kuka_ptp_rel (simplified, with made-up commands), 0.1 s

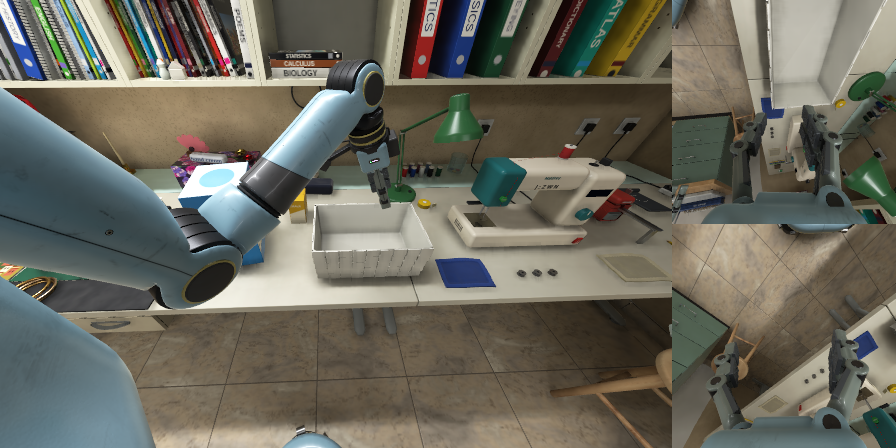R joints 29 0 85 0 -114 0, 515 -241 277, 0 0 -100, 0 100 0, 104. L joints 17 11 106 18 -100 -41, 514 268 305, 36 -12 -92, 69 70 18, 46. Torso joints 608. Head 43 40. Camera 133 58 577, 56 52 -64, 68 -73 0

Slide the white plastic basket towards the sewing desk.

R: PTP_REL {A1 0.04, A2 0.03, A3 -0.05, A4 0.03, A5 0.05, A6 0.00}
L: PTP_REL {A1 0.05, A2 0.03, A3 -0.06, A4 0.02, A5 0.06, A6 -0.01}
SET_torso({t1 -8.9})
